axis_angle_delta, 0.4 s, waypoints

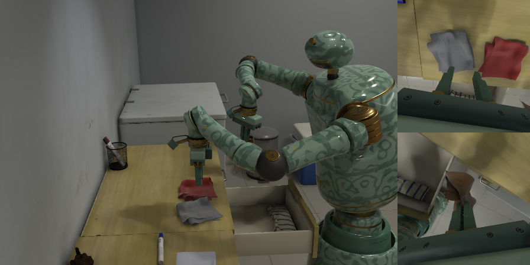R 423 -155 881, 10 -12 -99, 68 -72 15, 3. L 612 147 864, 0 -1 -100, -9 -100 1, 40. Base. Camera 632 1461 1482, -2 -94 -33, -100 3 -3

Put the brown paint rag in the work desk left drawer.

right position: -0.3 -0.2 -6.4; rotation: -0.21 -0.09 -0.97 27.7; gripper: 0.2
left position: 0.0 0.0 0.0
base: 0.0 0.0 0.0
